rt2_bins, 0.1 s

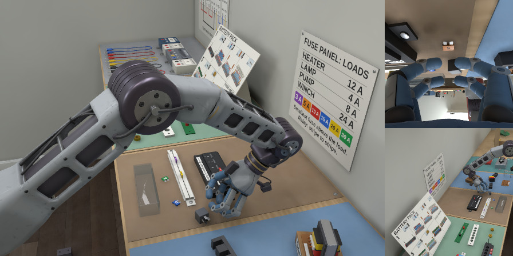R 683 -376 32, -25 59 -77, -92 -39 0, 19, tips 18 -18 131, 18 17 130, -18 17 131, -18 -17 131. Base. Camera 13 -491 681, 83 21 -52, 24 -97 -1

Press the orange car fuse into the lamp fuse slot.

0 128 128 128 128 128 128 211 128 128 128 128 128 128 128 128 128 128 128 128 128 128 128
